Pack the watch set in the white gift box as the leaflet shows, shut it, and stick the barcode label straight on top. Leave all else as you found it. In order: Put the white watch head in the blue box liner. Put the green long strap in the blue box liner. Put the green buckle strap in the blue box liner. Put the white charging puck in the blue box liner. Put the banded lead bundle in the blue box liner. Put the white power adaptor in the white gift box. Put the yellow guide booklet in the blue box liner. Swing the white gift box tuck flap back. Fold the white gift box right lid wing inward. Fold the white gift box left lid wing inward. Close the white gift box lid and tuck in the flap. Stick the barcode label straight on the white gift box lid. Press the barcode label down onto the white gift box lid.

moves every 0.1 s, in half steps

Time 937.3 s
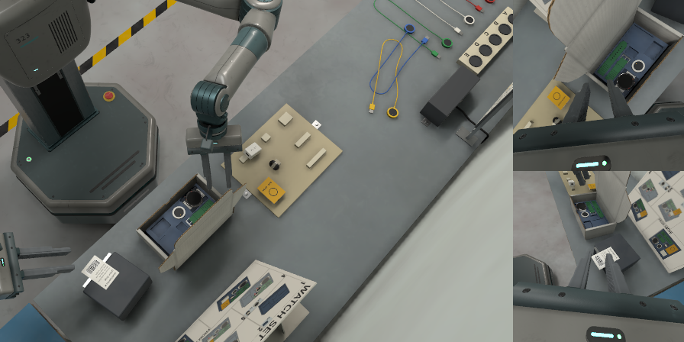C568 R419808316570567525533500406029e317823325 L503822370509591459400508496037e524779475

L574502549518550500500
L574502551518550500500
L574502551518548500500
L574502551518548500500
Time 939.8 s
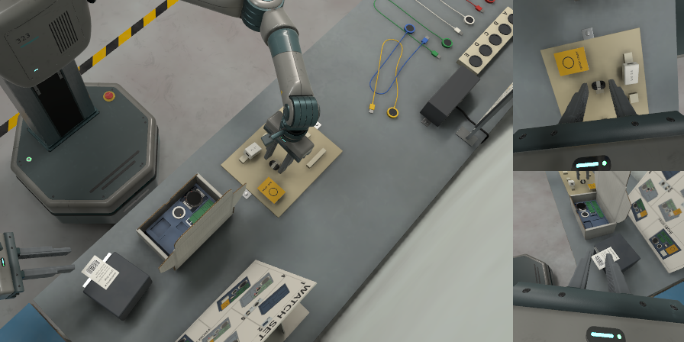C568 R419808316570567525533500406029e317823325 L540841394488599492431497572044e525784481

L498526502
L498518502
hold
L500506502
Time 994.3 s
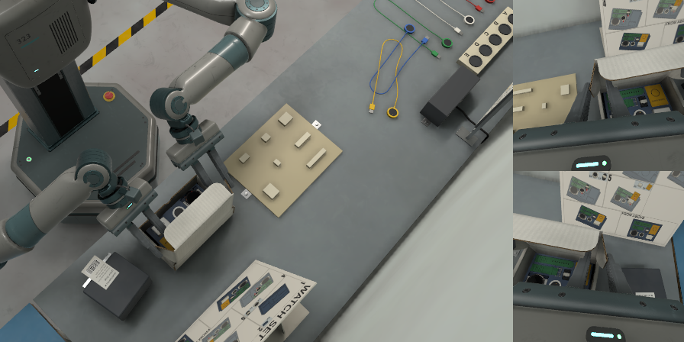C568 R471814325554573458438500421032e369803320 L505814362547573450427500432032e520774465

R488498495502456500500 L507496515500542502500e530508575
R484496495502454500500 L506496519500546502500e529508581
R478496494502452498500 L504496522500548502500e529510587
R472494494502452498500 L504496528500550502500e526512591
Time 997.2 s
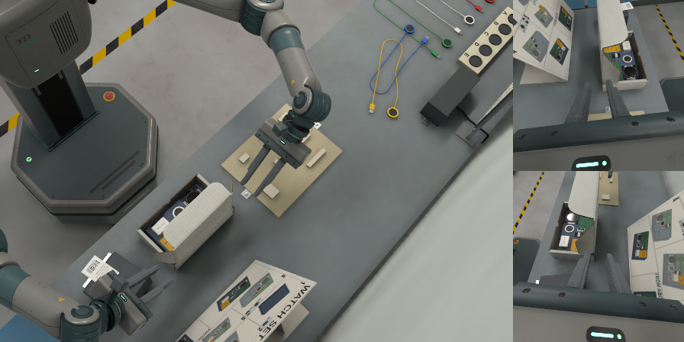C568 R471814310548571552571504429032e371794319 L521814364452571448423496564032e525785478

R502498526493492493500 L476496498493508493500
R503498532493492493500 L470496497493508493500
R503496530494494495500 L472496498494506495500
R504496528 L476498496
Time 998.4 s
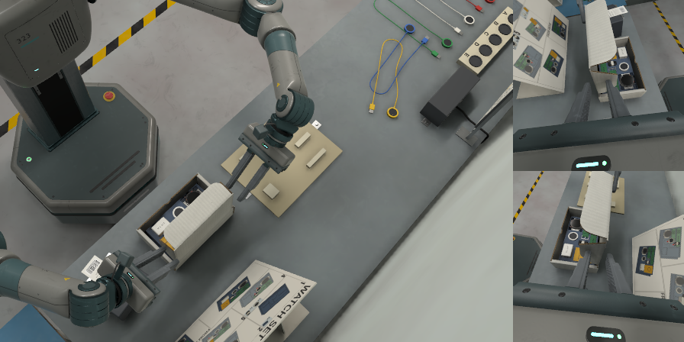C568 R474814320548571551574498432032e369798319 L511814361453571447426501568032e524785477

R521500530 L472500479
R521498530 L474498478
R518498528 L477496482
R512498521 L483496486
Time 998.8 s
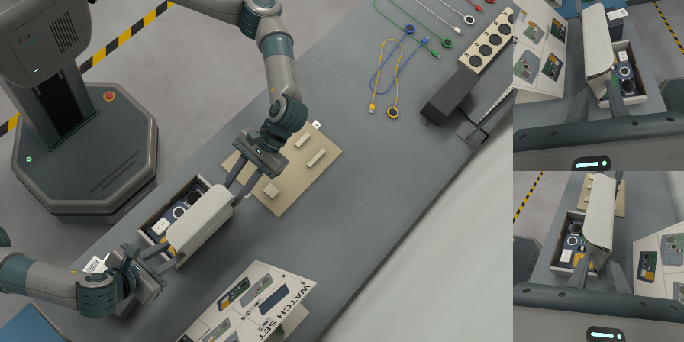C568 R477814325548571551574498433032e371799320 L507814357453571447426501568032e523785474

R509498515 L489496493
hold
hold
hold
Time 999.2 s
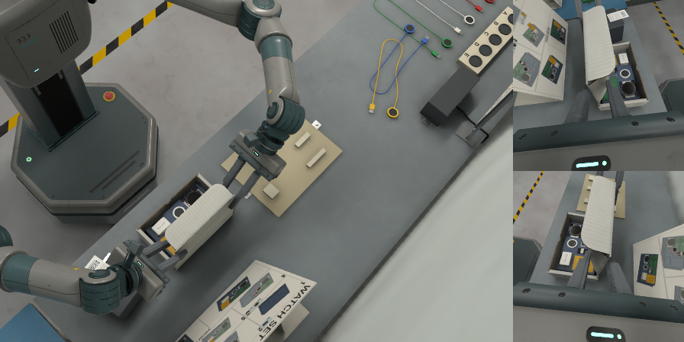C568 R478814326548571551574498433032e372799320 L506814356453571447426501568032e523784473

hold
R502496500502500500490 L498498498500500500490
R504496496502502500490 L501498494500500498490
R505496494502502500481 L503498492500502498487
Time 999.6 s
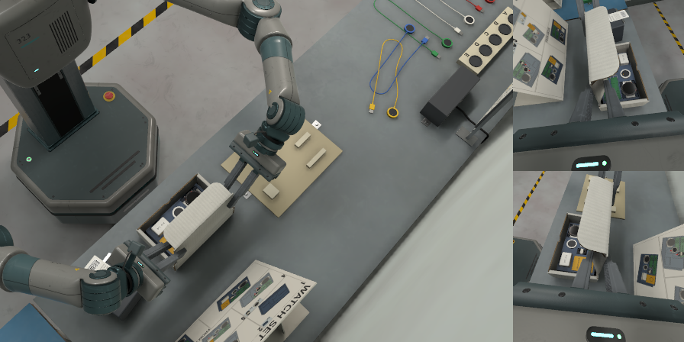C568 R479814326548571552574499433023e373799320 L506814355453571447426501568023e523784473

R504496496500502498500 L503500494
L500500498500500500497
hold
L498500500500500500503
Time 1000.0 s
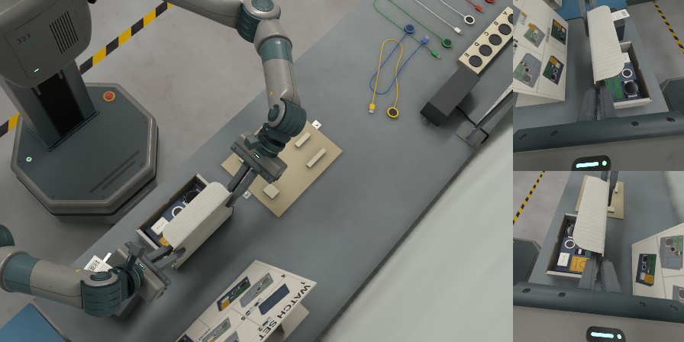C568 R479814326549571551573499432010e373799321 L506814354453571448427501568007e523784472

hold
hold
L500498500498500500497
hold
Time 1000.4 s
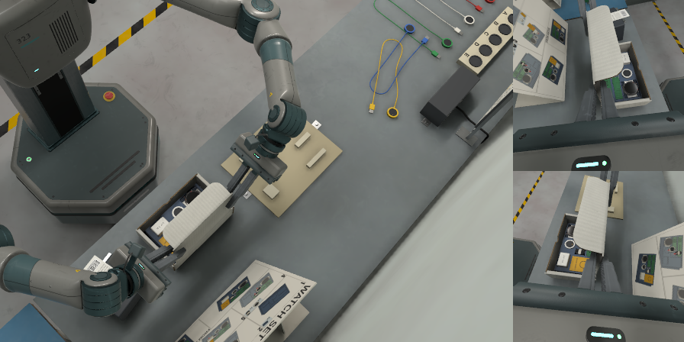C568 R479814325549571551573499432010e373799321 L506814354452571448427501568010e522784471

L498498502500500500503
hold
hold
hold
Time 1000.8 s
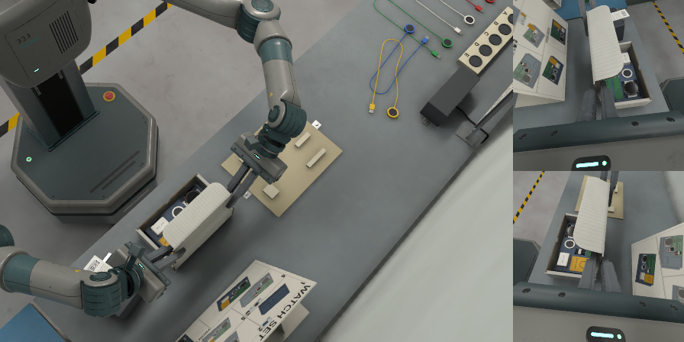C568 R479814325549570551573499432010e373799321 L506814354452571448427501569009e522784471

R492498505500500500522 L497496510498498500523
R484498505 L496496518
R471498491 L509496533
R460496474 L526498546
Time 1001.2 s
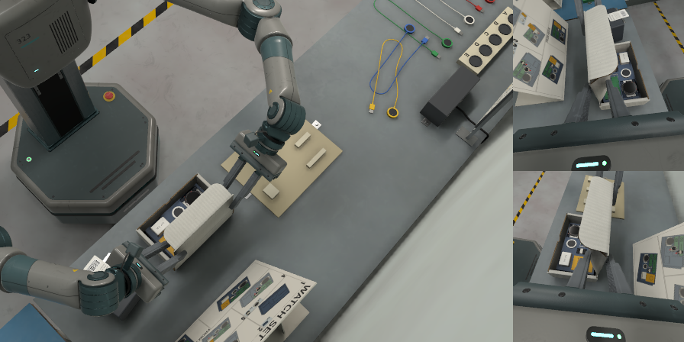C568 R477814326549571551573499432032e371799320 L506814356453571447427502568032e523785474

R449496457 L541498556
R444490453498502502500 L546498566500498500500
R445468459498502504500 L539496580500492502500
R452438474495500506500 L528492595500484502500
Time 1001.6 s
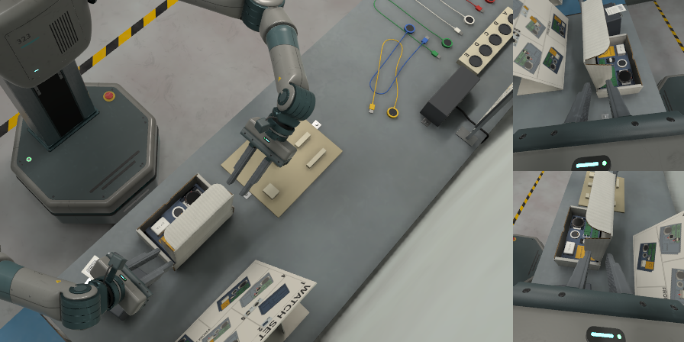C568 R470813319549571551573499432032e365798318 L512814364453571447426502567032e526785483

R468408495493500507500 L510490611498476502500
R484394517491500509500 L498486620498470502500
R513400539491500511500 L489486626498466504500
R539418556491500511500 L487486625498464504500
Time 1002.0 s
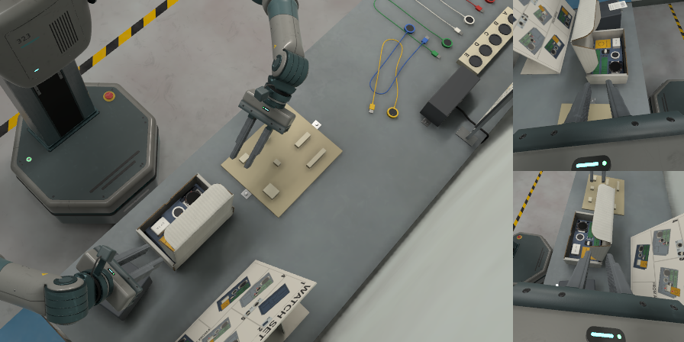C568 R466798319546575548573499431032e367787317 L514812384462570439416502554032e529786507

R564448568491500509500 L485488625498464504500e488490656
R582474575491500507500 L485488623498464504500e481484653
R590492578492500505500 L484488615498468504500e472484640
R592498578494500503500 L485488601498472504500
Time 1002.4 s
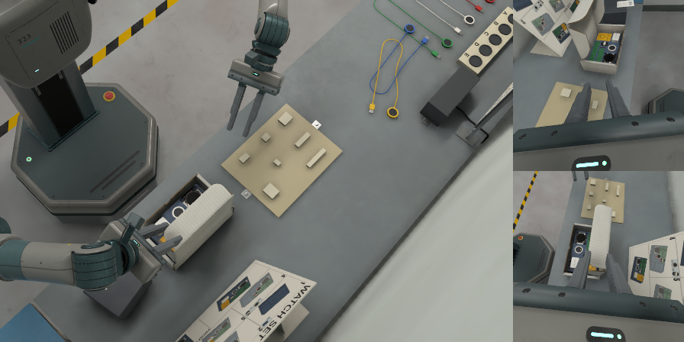C568 R478792330542579544573500432032e379781321 L512811404475568431407502536032e526784533

R584500572494500503500 L489488575498480504500
R571502560 L492494551500486502500
R552502543496500502500 L493496530500492502500
R534500529 L495496516
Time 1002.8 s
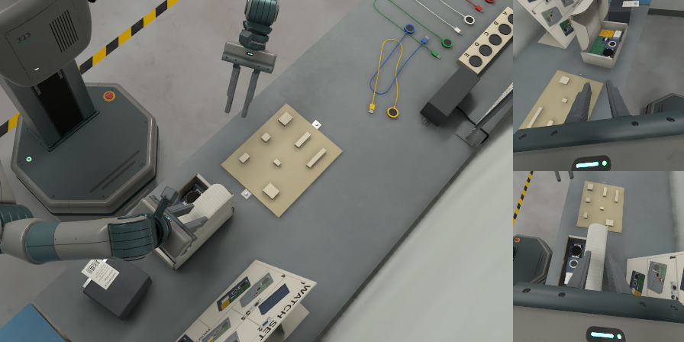C568 R491792341540582542573499432032e390778326 L510809414481567428403501526032e522782545

R519498518
R509498511 L496498504
L496498502
hold
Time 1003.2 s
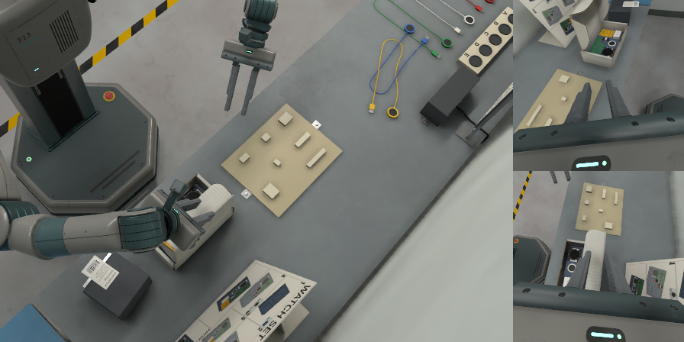C568 R493792343540582541573499432032e393777328 L510809415481567428403500526032e522782547

hold
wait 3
R494500497 L496496498
hold
hold
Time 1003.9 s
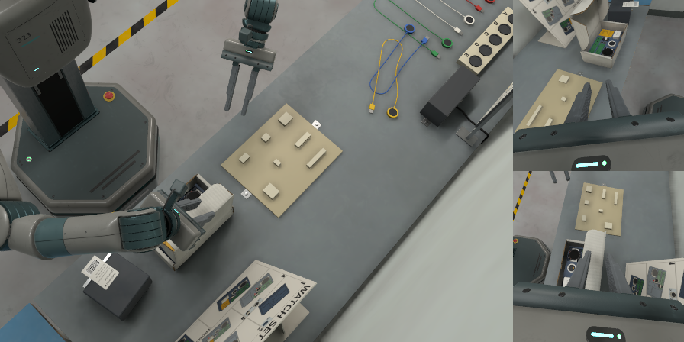C568 R493792343540582541573499432032e392778328 L510809415481567428403500526032e522782546

hold
hold
R498510496502500502500
R499524494504500504500
R494536497502500502500
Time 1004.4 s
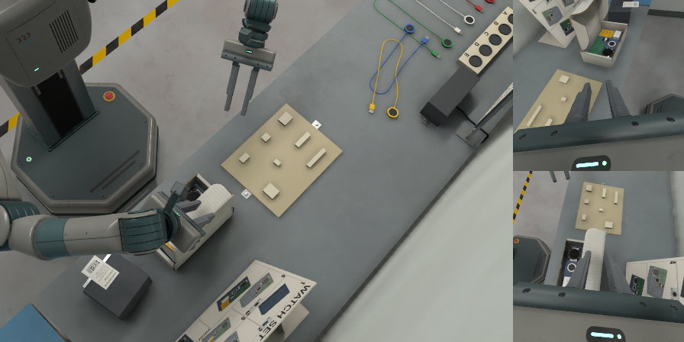C568 R493793342539582542573500432032e393778328 L510809415481567428403500526032e522782546

R487540507498500498500
R477540516493500493500
R470538523491500491500
R465536529489500489500
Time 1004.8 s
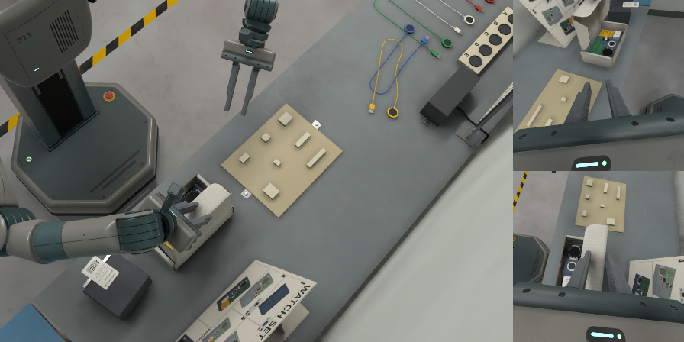C568 R491800344541582540573497432032e388784325 L510809415481567428403500526032e522782546

R463534531489500487500
R463532531485500485500
R463532533483500483500
R465532531482500480500
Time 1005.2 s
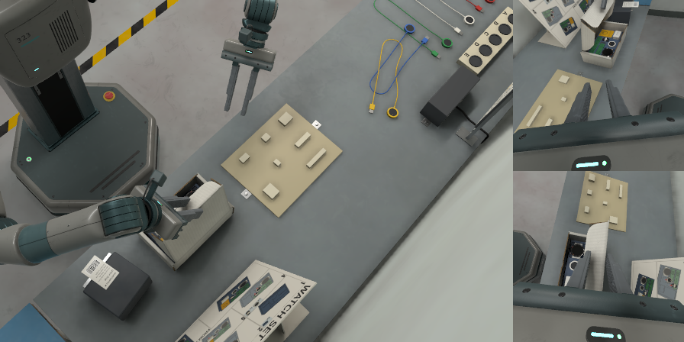C568 R486805349548581533572485432033e379791322 L510809415481567428403500526032e522782546

R465536531480498480500
R467538529480498478500
R470540527480498478500e448552494
R470542525480500480500
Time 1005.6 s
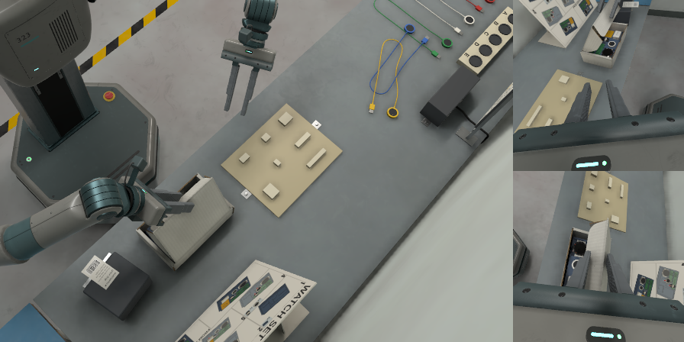C568 R481811354558578524569469435033e369798319 L510809415481567428403500526032e522782546

R472544524480500480500
R474546522480500480500
R476548520480500478500
R478548518480500478500
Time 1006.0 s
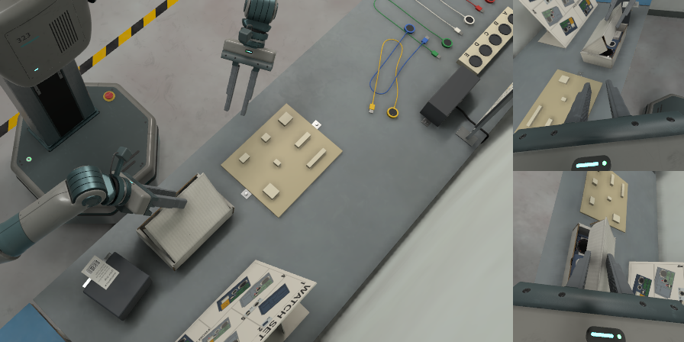C568 R477818357567573515564453439033e361806319 L510809415481567428403500526032e522783546

R483546517480500478500
R485538515483498483500
R485530515
R483522515504500504500
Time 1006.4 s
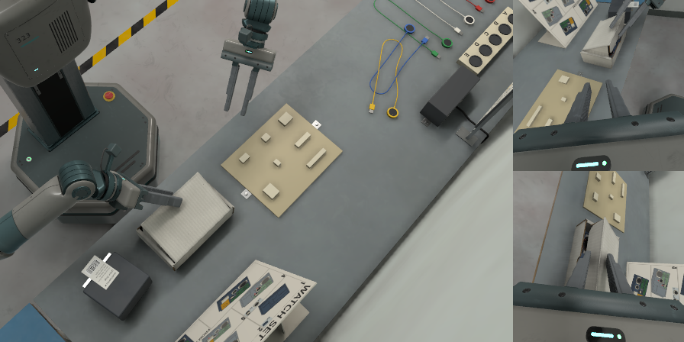C568 R474824360574566509559441445034e354813320 L510809415481567428403500526032e522783546

R480520518517500517500
R483520517518500520500
R485524515515500515500
R487526511
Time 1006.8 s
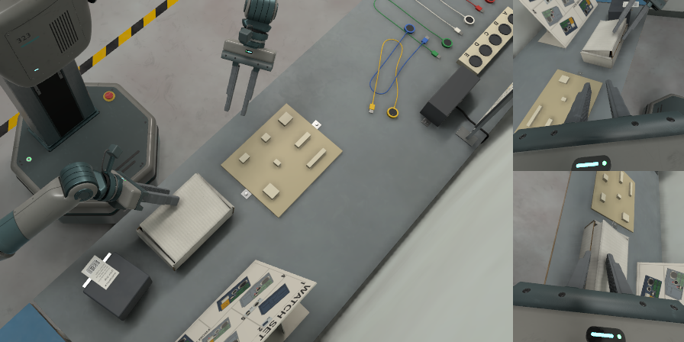C568 R472827362569571513563450441033e355813320 L510809415481567428403500526032e522783546

R489528507504500504500
R494528503
R496526502500500500500
R498522502498500498500
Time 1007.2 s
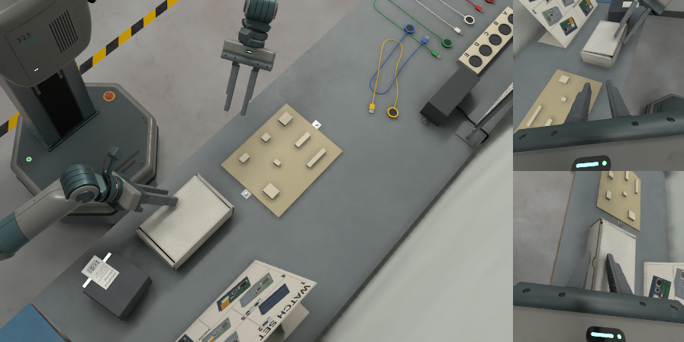C568 R471832363568572515564452440032e353815320 L510809415481567428403500526032e522783546

R498514500
R498506500
hold
hold
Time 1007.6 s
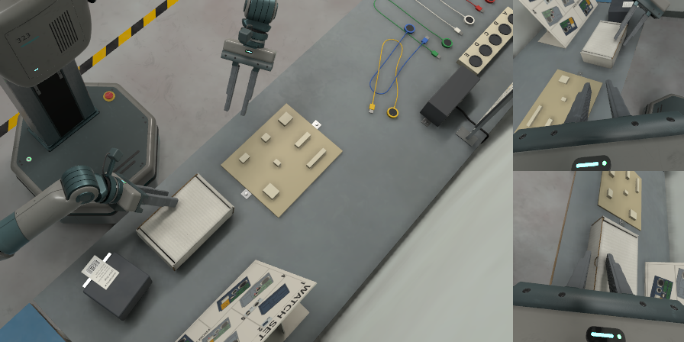C568 R471834363568572514564451440032e352817321 L510809415481567428403500526032e522783546

hold
R498480500 L492506477502502498500
R494458497 L484512452502504498500
R481442486496500498500 L477520424504506498500
R460442470490500495500 L472526407506508499500e529506394
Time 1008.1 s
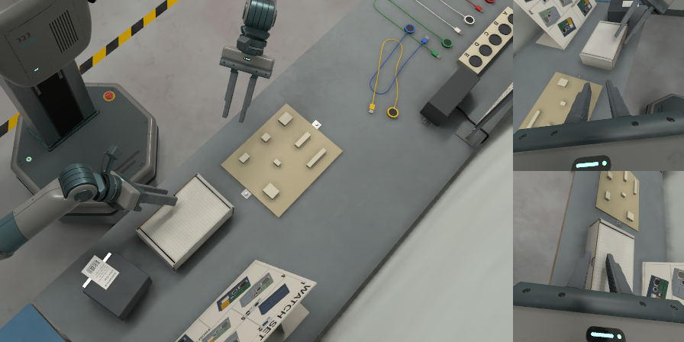C568 R470830362568572514563451440032e353814320 L509811409480568429404500527032e524783539

R434460452485500491500e421472485 L469528397506508497500
R413476438479500488500 L467528391506508497500
R402488429477500486500 L468526389506508497500
R396498427475500486500 L468530389506508497500
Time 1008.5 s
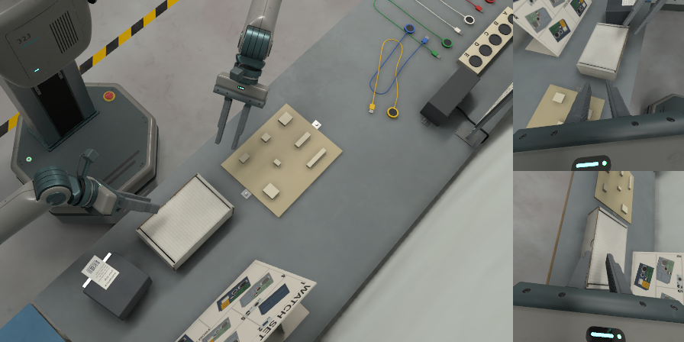C568 R459825353573568507560442446032e337810318 L504816392477571433405500532032e528783520

R396498427475500486500 L467532391506508497500
R396498427475500486500 L469532393506508497500
R396498427475500486500 L472534403504508496500
R396498427475500488500 L477538418504506498500
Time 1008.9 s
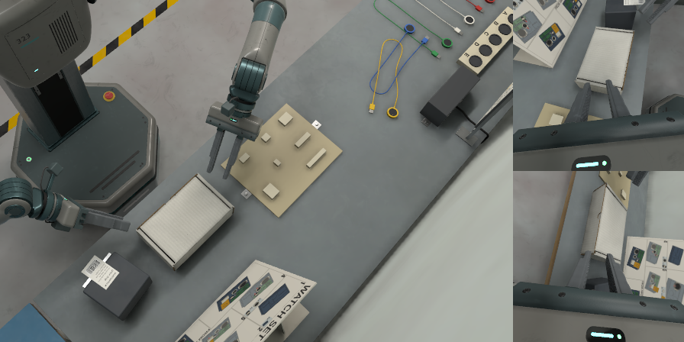C568 R444825343577563499555431453032e311806320 L500820376475573437407500536032e528785500

R396498427475500488500 L485538446502504498500
R400498429475498488500 L490534473
R407498436479498488500 L497524492
R420496447481500488500 L500514500
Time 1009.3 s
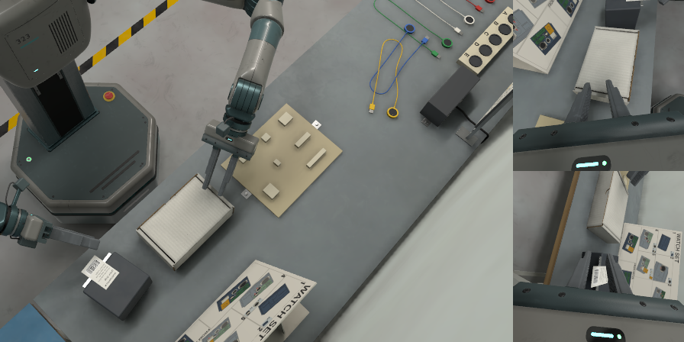C568 R426825329582556490550421465032e286795329 L498827367474575439408500539032e527788492

R441496461487500491500
R460498474490500495500
R477498484494500497500
hold
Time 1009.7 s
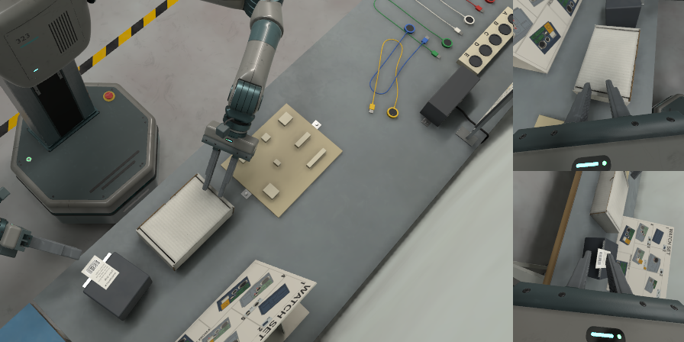C568 R418825323585552487546417470032e276787334 L498828367474574438408500539032e527789492

R494498497
hold
hold
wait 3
R502496504 L500498504
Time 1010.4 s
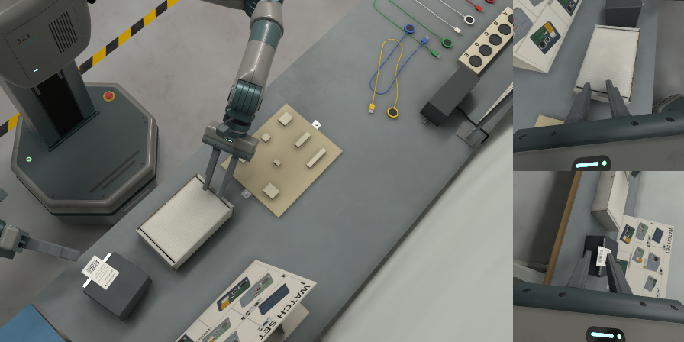C568 R417825322585552486546416470032e275786335 L498828367474574438408500539032e527789492

R504496504 L501498506
hold
R502498504
hold
hold
